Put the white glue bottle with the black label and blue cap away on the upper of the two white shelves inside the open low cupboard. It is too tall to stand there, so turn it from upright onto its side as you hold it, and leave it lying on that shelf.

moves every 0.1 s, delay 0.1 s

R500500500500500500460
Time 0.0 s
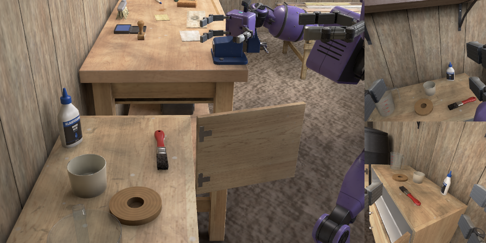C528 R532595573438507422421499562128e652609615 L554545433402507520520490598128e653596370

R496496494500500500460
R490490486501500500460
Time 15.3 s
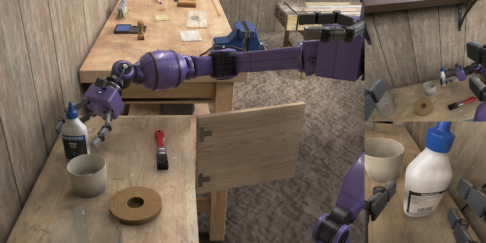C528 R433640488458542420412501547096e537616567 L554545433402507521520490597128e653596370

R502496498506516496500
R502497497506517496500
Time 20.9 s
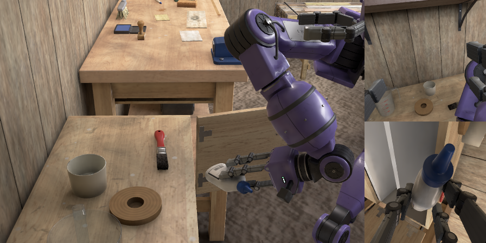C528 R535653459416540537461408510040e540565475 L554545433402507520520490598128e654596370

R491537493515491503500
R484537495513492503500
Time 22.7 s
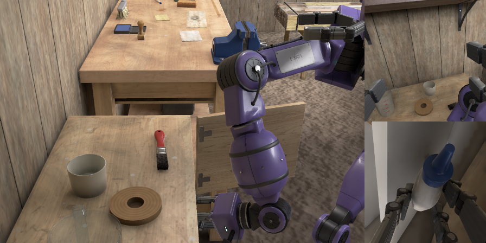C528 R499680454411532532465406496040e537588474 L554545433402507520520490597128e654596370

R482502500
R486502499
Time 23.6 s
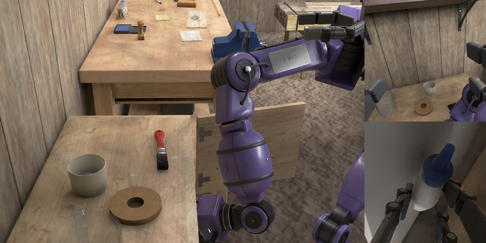C528 R490681454411532532465406498040e534591480 L554545433402507520520490597128e654596370

R500500500
hold
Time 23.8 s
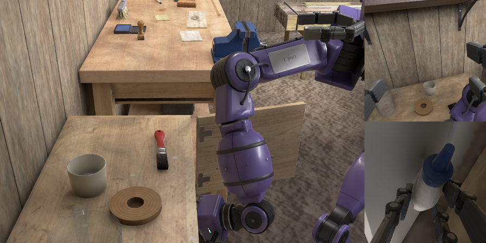C528 R490681454411533532465406498043e534591480 L554545433402507520520490597128e654596370

hold
hold
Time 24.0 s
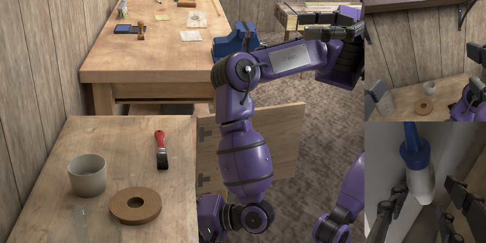C528 R490681454411532532465406498056e534591480 L555545433402507520520490597128e654596370

hold
R503500500501499498500
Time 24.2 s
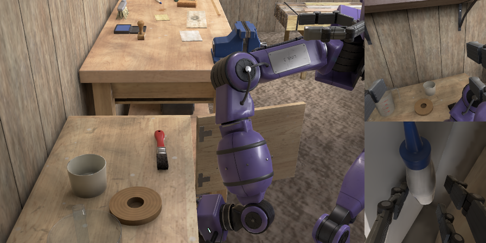C528 R490681454411532532465406498055e534591480 L554545433402507520520490597128e654596370

R505500499503499495500
R508499499504499492500e496496508
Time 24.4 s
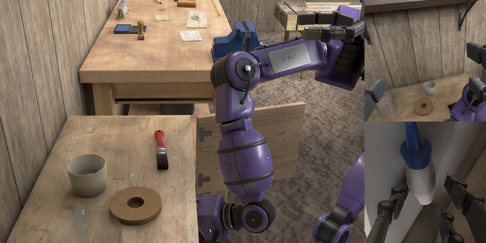C528 R491681454411534531463407497055e533590480 L554545433402507520520490597128e654596370

R512499498505498490500e494497512
R523497499506498491500e497495506
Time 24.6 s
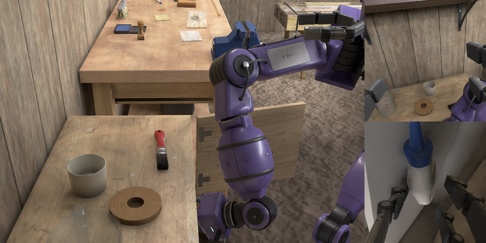C528 R493681454413539532457410493056e533589481 L554545432402507520520490597128e654596370

R535494499505498493500
R543491499503499496500
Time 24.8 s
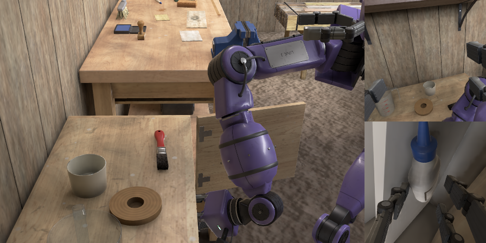C528 R499680453416543532451413488056e532588483 L554545433402507520520490597128e654596370

R546490500e508493485
R543490501e510493482
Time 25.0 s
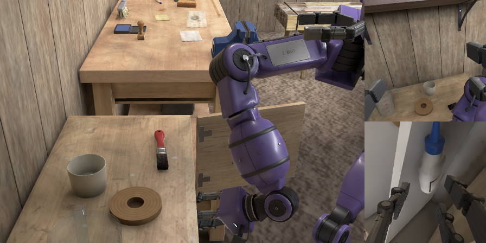C528 R509678453417545532449415487056e533587482 L554545433402507521520490597128e654596370

R537491501
R530492501
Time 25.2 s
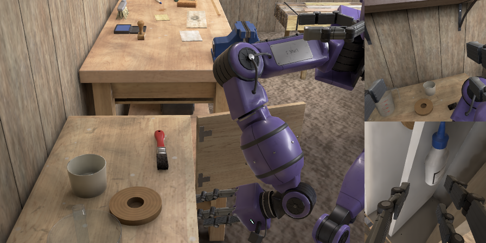C528 R518676453416545532449415487055e535585478 L554545433402507520520490597128e654596370

R523494501
R513497500
